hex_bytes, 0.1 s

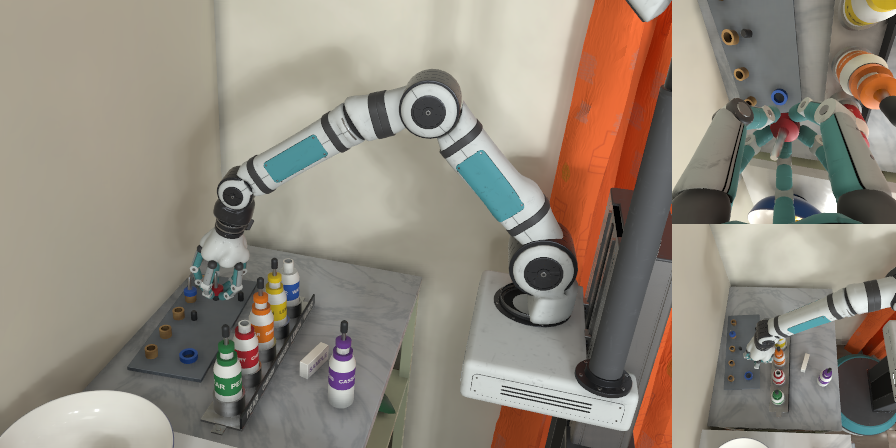R -227 809 1234, -23 97 7, 26 14 -96, 26, tips 0 -20 146, 21 -7 146, 13 18 146, -12 17 146, -19 -6 146. Base. Camera 995, 2 46 89, 100 -4 0

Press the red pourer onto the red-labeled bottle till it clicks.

8688E57648048217FCECD800800800800800800800800800800800800800800800800800800
